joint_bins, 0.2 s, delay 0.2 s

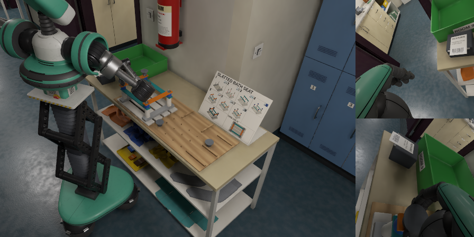R joints 18 45 -47 115 34 -55 14, 399 -102 170, 0 0 -100, 79 61 0, 28, tips 15 24 124, 23 68 124, 6 67 124, -10 43 56, -22 42 51. L joints 28 121 -54 138 59 -26 54, 329 378 331, 0 0 -100, -100 -1 0, 96, tips 15 12 123, 21 -106 124, 4 -106 125, -13 -107 122, -28 -104 102. Torso joints 420. Base. Camera -978 -984 1220, 72 26 -65, 35 -94 2

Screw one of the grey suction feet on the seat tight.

128 128 128 128 128 128 128 34 128 128 128 128 128 128 128 128 128 128 128 128 128 128 128 128 128 128 128 128 128 128 255 128 128 128 128 128 128 128 128 128 128 128 128 128 128 128 128 128 128 128
